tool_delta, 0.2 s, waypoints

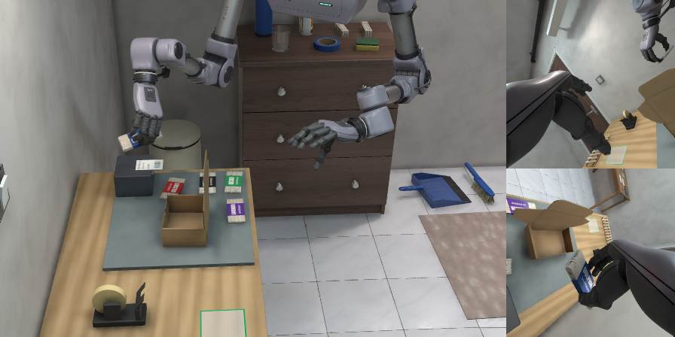R -300 978 1701, -44 90 -7, 53 19 -83, 43, tips 14 16 124, 23 76 126, 5 72 125, -12 66 122, -32 67 110. L 137 966 1582, -66 61 -44, 54 79 28, 96, tips 15 12 123, 26 -105 124, 5 -106 125, -16 -106 122, -40 -102 103. Base. Camera 1261, 0 54 84, 100 0 0

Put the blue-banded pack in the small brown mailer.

R516522517487496488485t503517498i499490499m500494498r500500500l500500500 L500500500 B500500500
